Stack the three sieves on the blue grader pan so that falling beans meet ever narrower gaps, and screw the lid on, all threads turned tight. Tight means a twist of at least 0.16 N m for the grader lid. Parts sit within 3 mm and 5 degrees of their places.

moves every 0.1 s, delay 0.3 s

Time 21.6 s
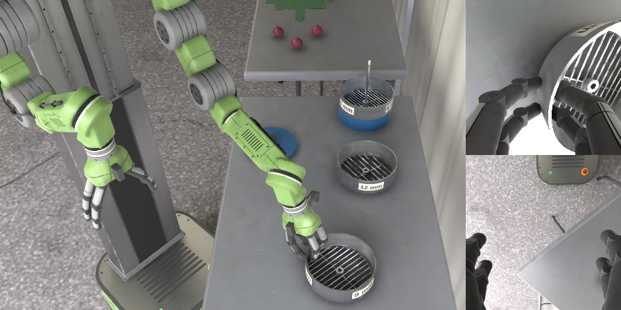C544 R420705433500600500573500568126t518426647i518574647m482574647r482426647e368670483 L524777443522596483577472442000t519507647i518492647m482492647r482507647e468692513

Lt500466475m500544464r500456461
L500498500
L500496500i500545462
L500492500
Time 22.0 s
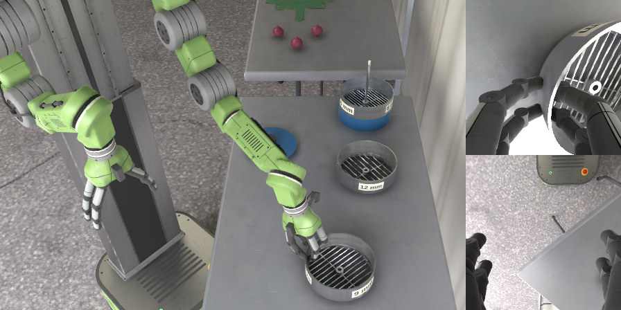C544 R420705433500600500573500568126t518426647i518574647m482574647r482426647e368670483 L524777443522596484577473442000t518506646i518494646m482493646r482506646e468692513

L500488500
L499483501
L499476501
L499471501
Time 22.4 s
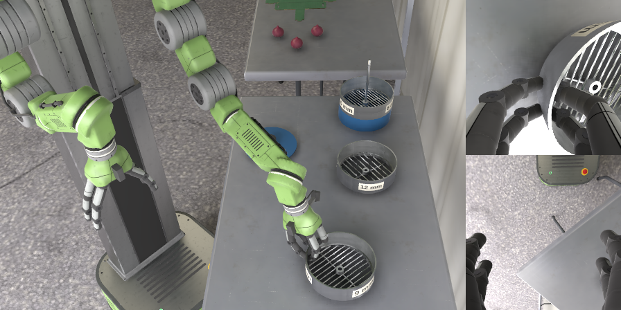C544 R420705433500600500573500568126t518426647i518574647m482574647r482426647e368670483 L524775443521596484577473442000t518506646i518494646m482493646r482506646e468692514

L500469501
L500470500
L500474500
L499484500
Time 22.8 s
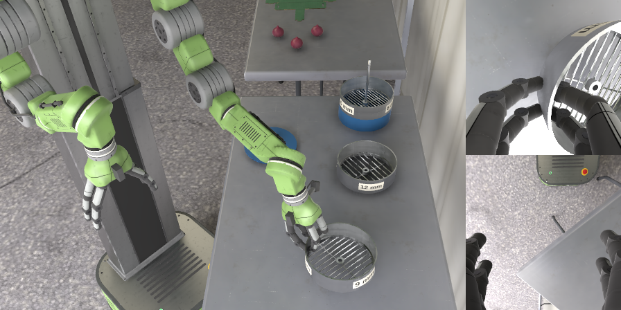C544 R420705433500600500573500568126t518426647i518574647m482574647r482426647e368670483 L524766443521596483577473442000t518506646i518494646m482493646r482505646e466692515

L499493501
hold
hold
L501493504499499499500
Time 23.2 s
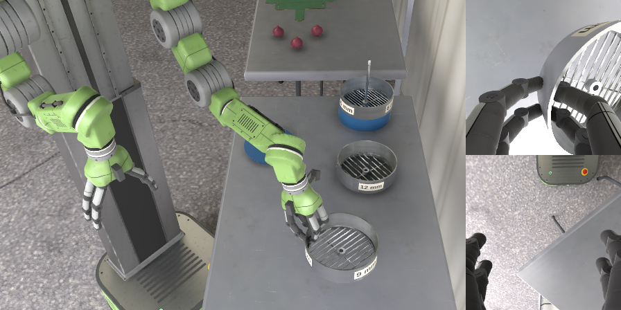C544 R420705433500600500573500568126t518426647i518574647m482574647r482426647e368670483 L524757443521596484577473442000t518505646i518494646m482493646r482506646e466692516

L502487509499497499500
L506480520500495499500
L510477533500493499500
L514476542500491499500
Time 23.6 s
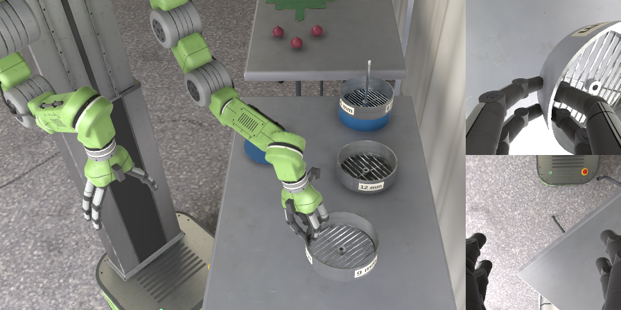C544 R420705433500600500573500568126t518426647i518574647m482574647r482426647e368670483 L524755444522596484578473443000t518505646i518494646m482493646r482505646e466692517

L515477548500490500500
L516477550500490500500
L516478551500490499500
L517480551500490499500
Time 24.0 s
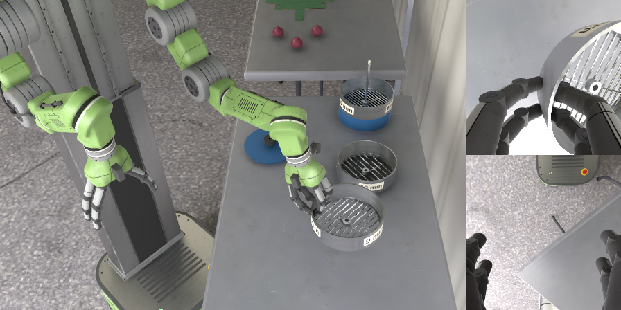C544 R420705433500600500573500568126t518426647i518574647m482574647r482426647e368670483 L529746459524596486583473452000t518505646i518494646m482493646r482506646e463693524

L517481552501490500500
L517481552501489500500
L516481552501489499500
L516482552501490499500
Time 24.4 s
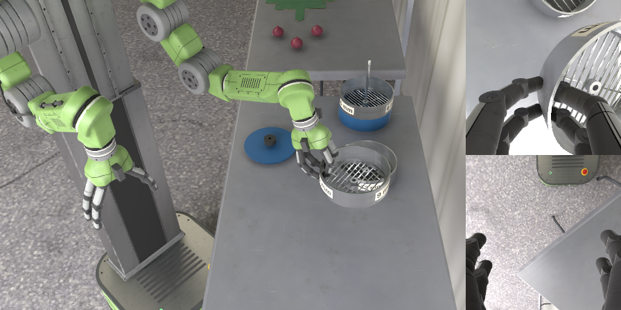C544 R420705433500600500573500568126t518426647i518574647m482574647r482426647e368670483 L535737481525596489590473465000t518505646i518494646m482493646r482506646e460693533

L517483552500490500500
L517483553500490500500
L517483553501490499500
L517484553501490499500
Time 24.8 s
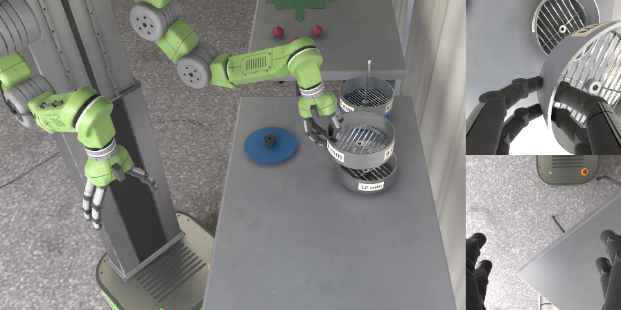C544 R420705433500600500573500568126t518426647i518574647m482574647r482426647e368670483 L542729506525597494595474481000t518505646i518494646m482493646r482505646e459692540

L517485553501489499500m500543465r500456460
L517485553501489499500
L516485553501490500500
L517485553501490500500
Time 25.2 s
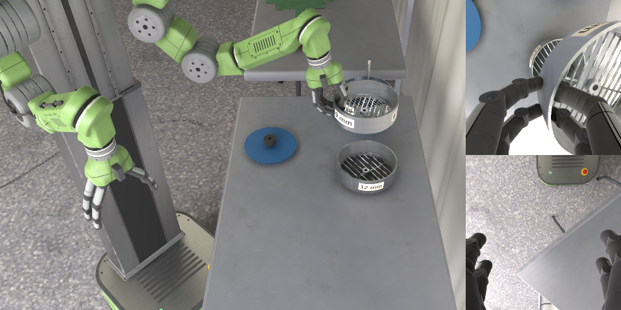C544 R420705433500600500573500568126t518426647i518574647m482574647r482426647e368670483 L548724526526597497596474493000t518505646i518494646m482493646r482505646e461690542

L517487553501490499500
L517489553501490499500
L516491552500490499500
L515495549500491499500
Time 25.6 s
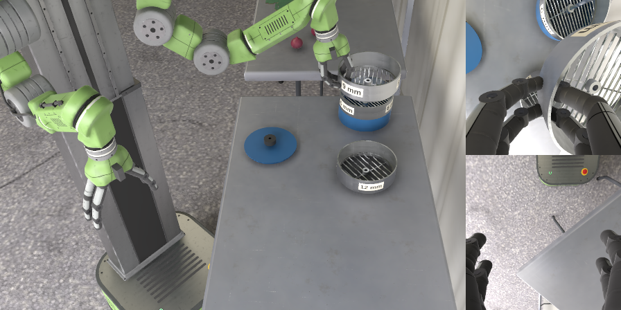C544 R420705433500600500573500568126t518426647i518574647m482574647r482426647e368670483 L556718552525597502596475510000t518505646i518494646m482493646r482505646e470686547

L513499543501492499500
L508505529501494499500
L503507514501496499500
L499504504
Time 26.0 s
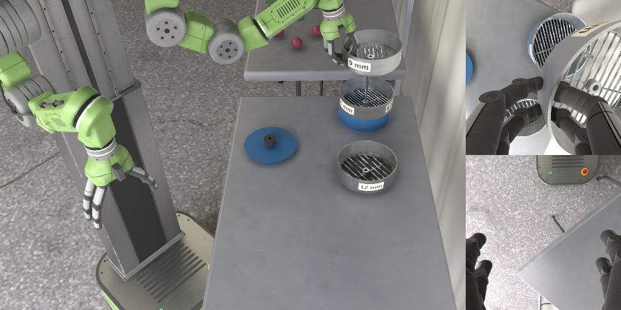C544 R420705433500600500573500568126t518426647i518574647m482574647r482426647e368670483 L562716571524597505595476521000t518505646i518494646m482493646r482505646e476684552

L498500500
hold
hold
hold
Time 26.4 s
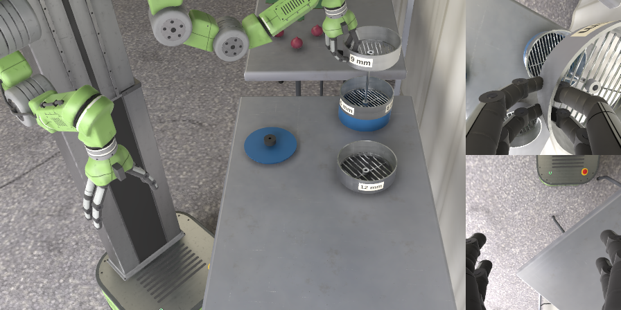C544 R420705433500600500573500568126t518426647i518574647m482574647r482426647e368670483 L564719578523597507594476526000t518505646i518494646m482493646r482505646e479684555

hold
L498497500500500498500
hold
L497497499
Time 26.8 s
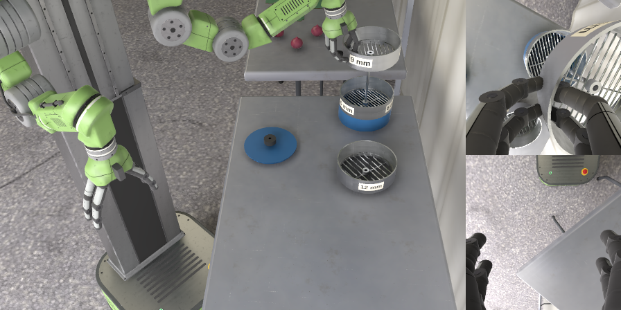C544 R420705433500600500573500568126t518426647i518574647m482574647r482426647e368670483 L564719578523597507594476526000t518505646i518494646m482493646r482505646e479684555

hold
hold
hold
L499502501
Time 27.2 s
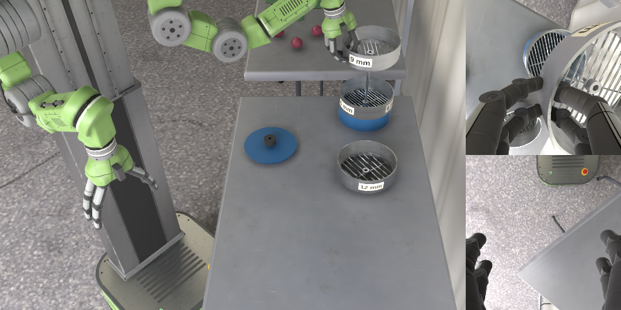C544 R420705433500600500573500568126t518426647i518574647m482574647r482426647e368670483 L563719577524597507593475526000t518505646i518494646m482493646r482505646e478684555

L499505502501500500500
L498506502
L498506501
L498506500
L498505499
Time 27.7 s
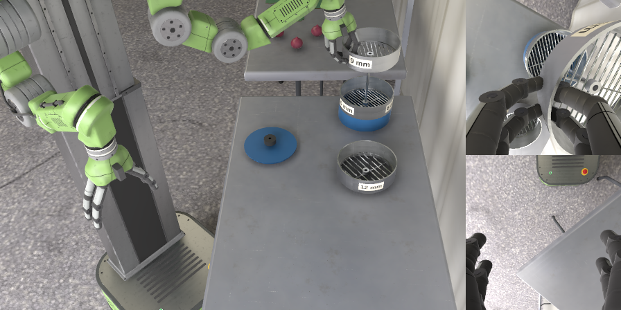C544 R420705433500600500573500568126t518426647i518574647m482574647r482426647e368670483 L563721578523597507594476526000t518505646i518494646m482493646r482505646e478685555

L498504500
L498506500
L499507500
L499506500
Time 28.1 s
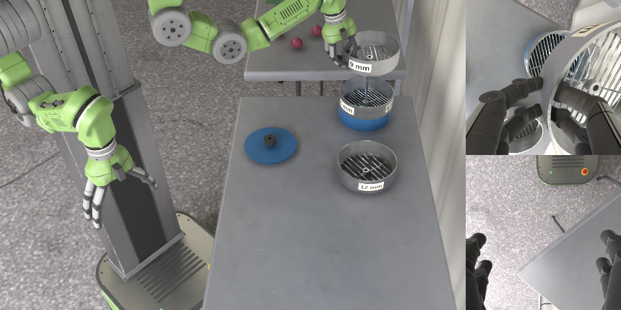C544 R420705433500600500573500568126t518426647i518574647m482574647r482426647e368670483 L563724578523597507594476526000t518505646i518494646m482493646r482505646e477686555

L499502500
hold
L498498500
Lt501466475i499545463m499543466r499456460
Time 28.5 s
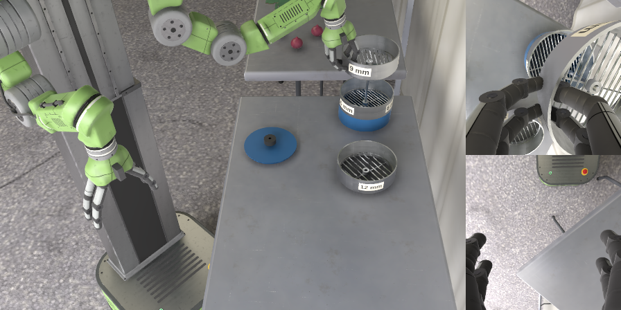C544 R420705433500600500573500568126t518426647i518574647m482574647r482426647e368670483 L564728578523597507594476526000t518505646i518494646m482493646r482505646e477687554

hold
L498501500
L498506500i499545462m499543466r499455459
L499514500
L499520500500500500500
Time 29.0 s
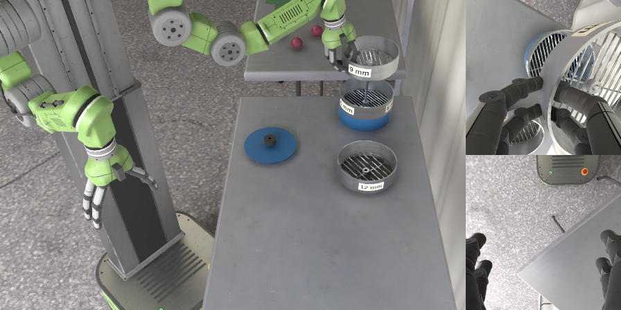C544 R420705433500600500573500568126t518426647i518574647m482574647r482426647e368670483 L563728578523597507594476526000t519505646i518494646m482493646r482505646e477687554

L498527500499500501500
L499531500
L499530501500500500500
L498524500500499500500
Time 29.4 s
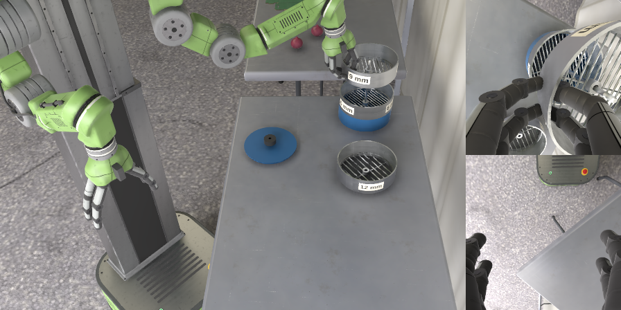C544 R420705433500600500573500568126t518426647i518574647m482574647r482426647e368670483 L564736578522597507594477526000t519505646i518494646m482493646r482505646e476689554

L498515500
L498509500500500499500
L499506500
L499506500
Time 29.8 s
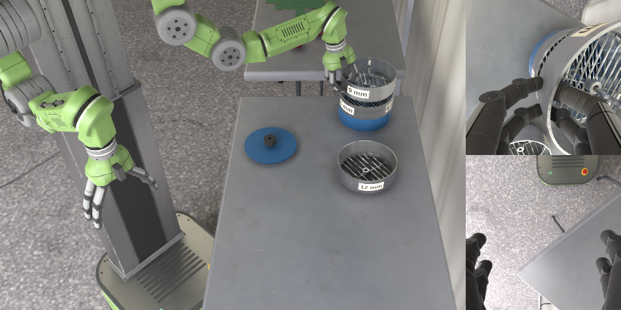C544 R420705433500600500573500568126t518426647i518574647m482574647r482426647e368670483 L564749578520598506594479527000t519505646i518494646m482493646r482505646e476691554

L498506500501500497500
L498506500501500495500
L498503500501500496500
hold
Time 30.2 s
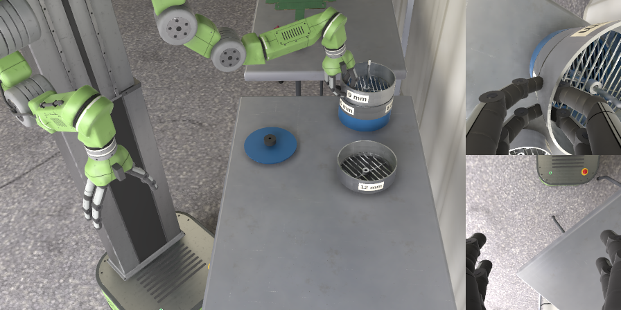C544 R420705433500600500573500568126t518426647i518574647m482574647r482426647e368670483 L564752578520598506594479526000t519505646i518494646m482493646r482505646e476692554

hold
hold
L499500500500500500500t500481489i499526484m499525486r499473483
Lt500499500i500501500m500501500r500499500
Lt500501500i500499500m500499500r500501500
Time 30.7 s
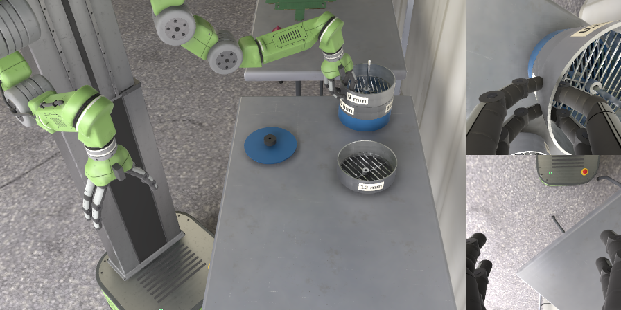C544 R420705433500600500573500568126t518426647i518574647m482574647r482426647e368670483 L564754578524597507593475526000t519505646i518494646m482493646r482505646e474693554

L498498500t500501500i500499500m500499500r500501500
L498493500t500501499i500499499m500499499r500501499
L499485500t500502499i500498500m500498500r500501499
L499471500t500509499i500491500m500491500r500509499
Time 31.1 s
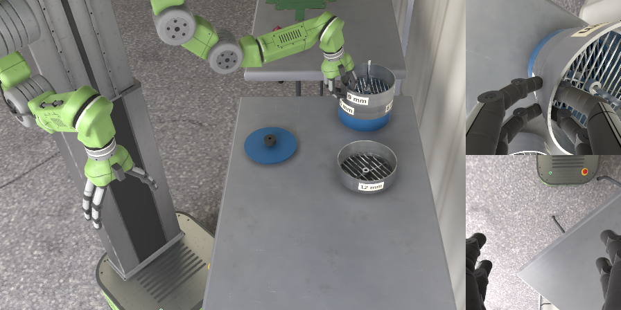C544 R420705433500600500573500568126t518426647i518574647m482574647r482426647e368670483 L564754578524597507593475526001t519508647i518492647m482491646r482508647e474693554

L498461496500501500500t500512500i500487500m500486500r500512500
L494468479500502501500t500509500i500490500m500490500
L490482460499504502500i500495500m500496500
L487495449499505503500r500502500
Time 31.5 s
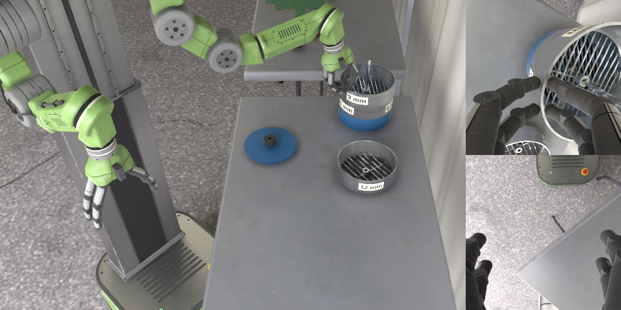C544 R420705433500600500573500568126t518426647i518574647m482574647r482426647e368670483 L563743577524597507593475526015t519516646i518485646m482484646r482514646e474691554

L487504446499505503500
L487511447499505502500
L487514448499505502500
L487516449499504502500
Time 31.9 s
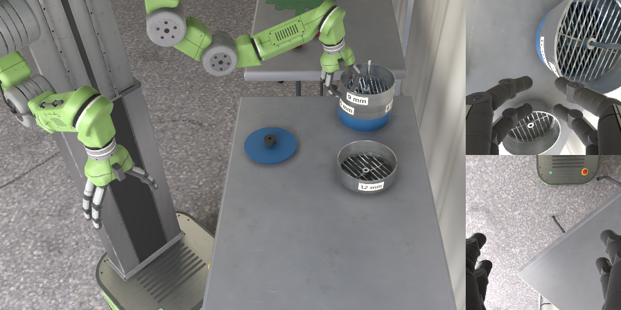C544 R420705433500600500573500568126t518426647i518574647m482574647r482426647e368670483 L560739560521598505595478521024t519520646i518480646m482479646r482520646e472691550

L487518450499504503500
L488520451499505503500
L489523452499505502500
L490527459499504502500
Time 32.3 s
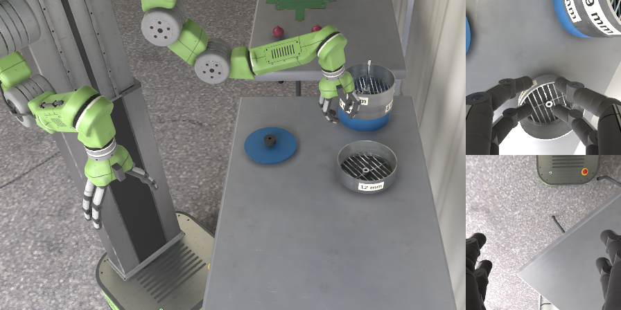C544 R420705433500600500573500568126t518426647i518574647m482574647r482426647e368670483 L555747534518598503597482514024t519520646i518480646m482480646r482520646e468693543

L491528468499504502500
L495523481499503501500
L498515492499502500500
L499507499
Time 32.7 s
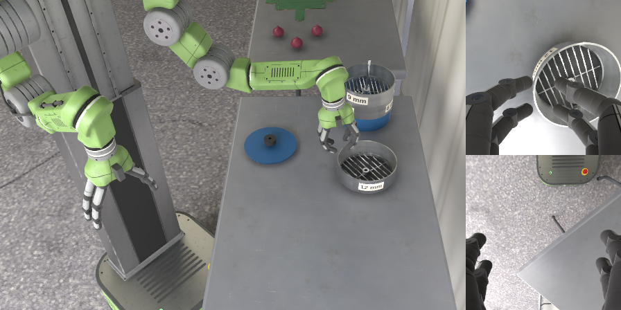C544 R420705433500600500573500568126t518426647i518574647m482574647r482426647e368670483 L552757518515599502599485508024t519520646i518480646m482480646r482520646e469694539

hold
L499499501
hold
L499502500t500498500i500502500m500502500r500498500
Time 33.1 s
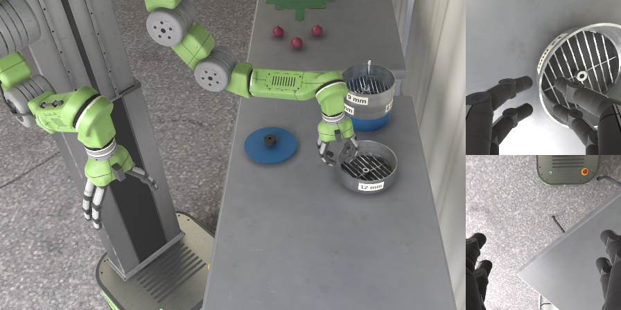C544 R420705433500600500573500568126t518426647i518574647m482574647r482426647e368670483 L551763514514599501599486506024t519520646i518480646m482480646r482520646e470695538

L499514500t500496500i500504500m500504500r500496500
L499527500i500504500
L499529500t500496500i500504500m500504500r500496500
L500522501t500496500i500504500m500504500r500496500
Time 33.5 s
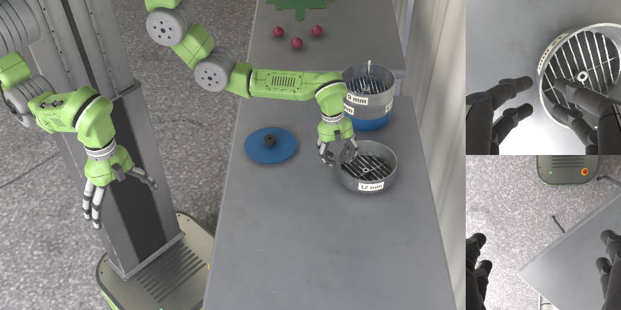C544 R420705433500600500573500568126t518426647i518574647m482574647r482426647e368670483 L551765514514599501599486505021t519518646i518481646m482481646r482519646e470695538

L499513501i500504500r500496500
L499506501t500496500i500505500m500504500r500496500
L498502500t500496500i500505500m500504500r500496500
L499500500i500505500r500496500
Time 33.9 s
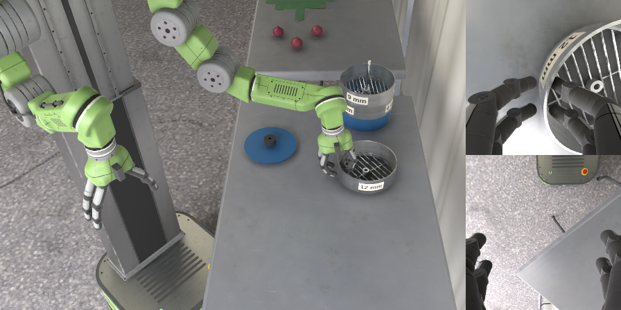C544 R420705433500600500573500568126t518426647i518574647m482574647r482426647e368670483 L552776514514599501599486506012t519513646i518486646m482486646r482514646e471696537

Lt500496500i500505500m500504500r500496500
Lt500501500i500505500m500504500r500495500
Li500505500m500504500r500501500
Li500500499m500504500r500501500
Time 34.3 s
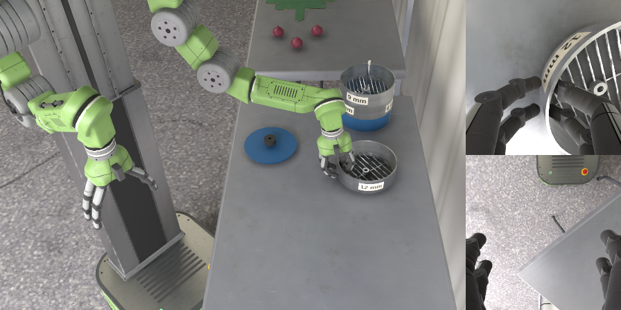C544 R420705433500600500573500568126t518426647i518574647m482574647r482426647e368670483 L551776514514599501599486505003t519510646i518491647m482489646r482510646e471696537

L499500500i500499499m500504500
Lt500488495i500518491m500516492r500480491
L499498500t500477487i500533479m500530479r500465478
L499496501500500499500t500470481i500541469m500539468r500456467
L500493500500500497500t500470480i500541467m500540467r500456465
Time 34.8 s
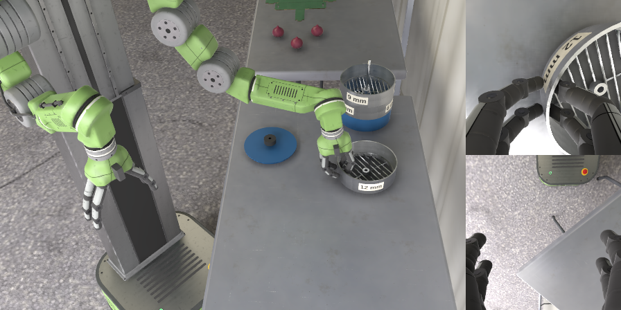C544 R420705433500600500573500568126t518426647i518574647m482574647r482426647e368670483 L551777514514599501599486506002t519511646i518493646m482493647r482511647e471696537

L499489500500500496500t500469478i500542465m500541465r500455463
L498483500500500496500t500468478i500542464m500541464r500455462
L499477500500500496500
L499471500500500496500
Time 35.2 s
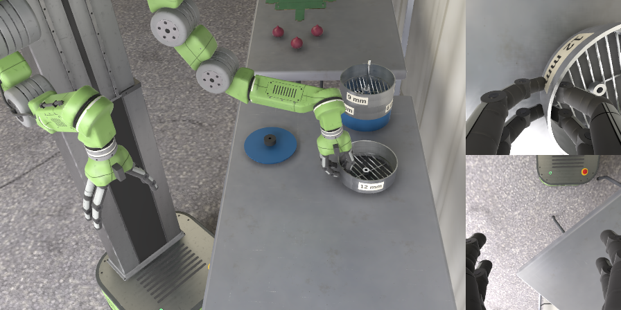C544 R420705433500600500573500568126t518426647i518574647m482574647r482426647e368670483 L551776514516599501599484506000t518509645i518497645m482496645r482508646e470697537

L499468500
L499470501500500498500
L499474500500500498500
L499484500
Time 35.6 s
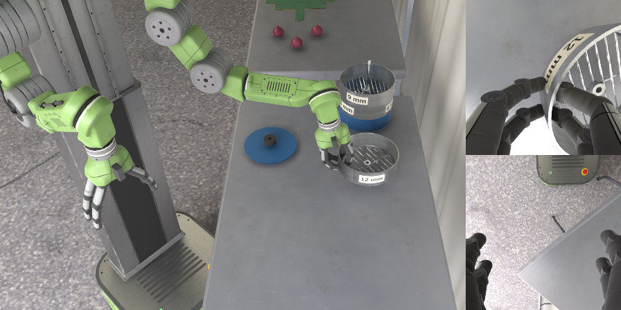C544 R420705433500600500573500568126t518426647i518574647m482574647r482426647e368670483 L551765514521598501598479506000t518508645i518497645m482496645r482508646e465697539

hold
hold
hold
hold
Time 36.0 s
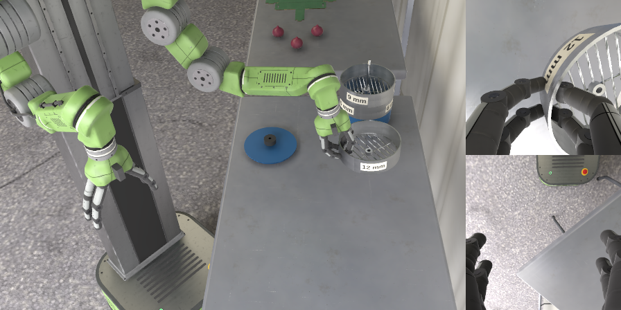C544 R420705433500600500573500568126t518426647i518574647m482574647r482426647e368670483 L551757514522598501597478506000t518508645i518497645m482496645r482508646e465696539

L499498501500500498500
L499494501
L498488501
L500476502500498499500t501468477m500541465
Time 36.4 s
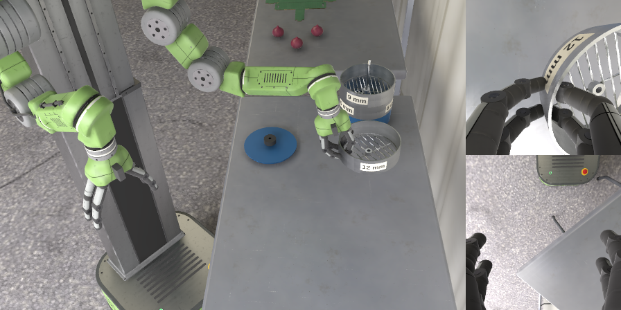C544 R420705433500600500573500568126t518426647i518574647m482574647r482426647e368670483 L551757514522598501597478506000t518508645i518497645m482496645r482508646e465696539

L501464506500497500500
L502455514500496500500
L504451523500495500500
L506452531500495500500
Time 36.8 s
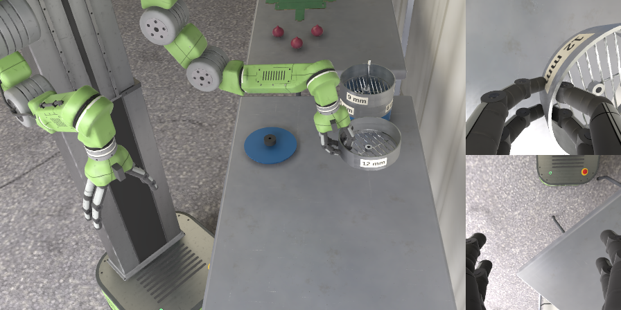C544 R420705433500600500573500568126t518426647i518574647m482574647r482426647e368670483 L551752514523597501597477507000t518509645i518497645m482496645r482508646e464695539

L507457539501495500500
L509462544501495500500
L510468548500495500500
L511473551500495500500
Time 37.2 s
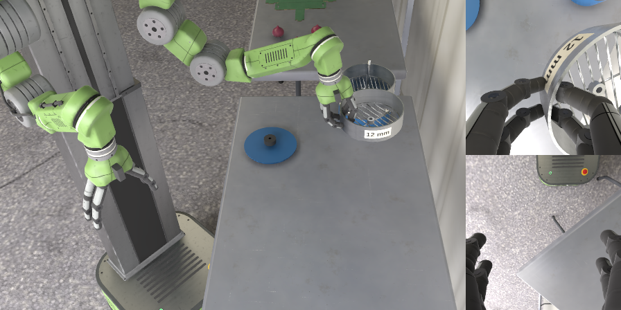C544 R420705433500600500573500568126t518426647i518574647m482574647r482426647e368670483 L553730525521598503597478514000t518508645i518497645m482496645r482508646e468690541

L511476553501495500500
L511480553501495500500
L511485554501495500500
L510493552501495500500
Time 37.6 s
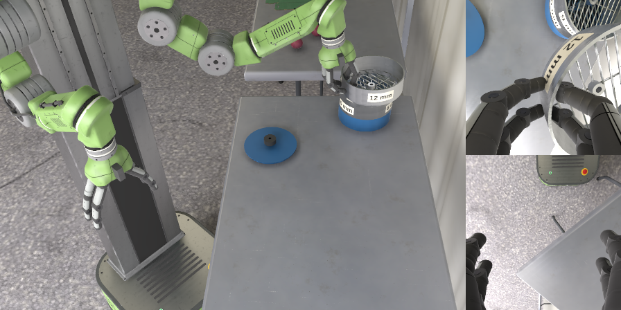C544 R420705433500600500573500568126t518426647i518574647m482574647r482426647e368670483 L557719544520598503596479520000t518508645i518497645m482496645r482508646e472686545

L509502548501495499500
L506509536501496499500m500541466
L503511519
L500509506
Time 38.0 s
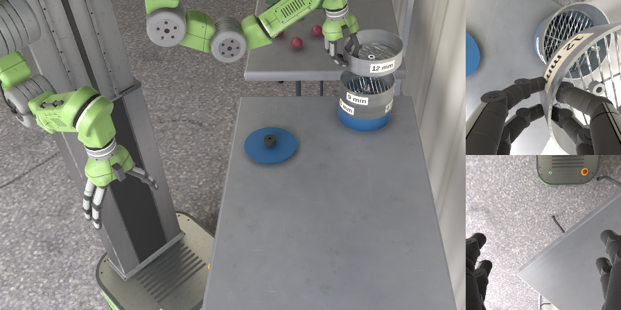C544 R420705433500600500573500568126t518426647i518574647m482574647r482426647e368670483 L562714569518598505594481528000t518508645i518497645m482496645r482508646e480681553

hold
hold
hold
hold
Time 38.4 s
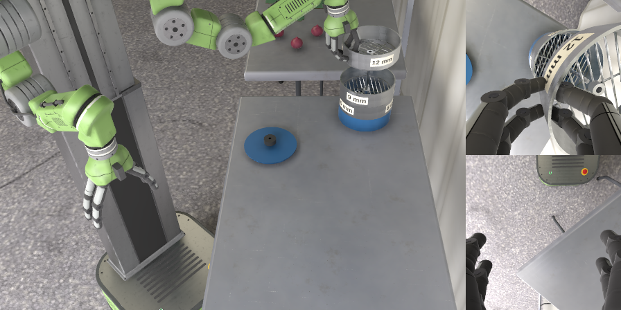C544 R420705433500600500573500568126t518426647i518574647m482574647r482426647e368670483 L563719577518598506593481530000t518508645i518497645m482496645r482508646e481682555

L498502501500499499500
L498506502
L498507501
L498506500
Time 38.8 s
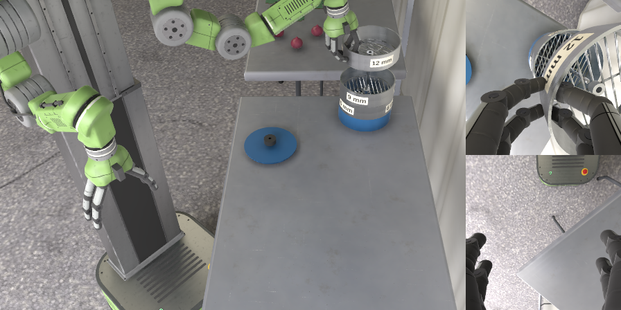C544 R420705433500600500573500568126t518426647i518574647m482574647r482426647e368670483 L563719577518598506593481530000t518508645i518497645m482496645r482508646e481682555

L498505499
L498505500
L499505500m499540467
L499506501
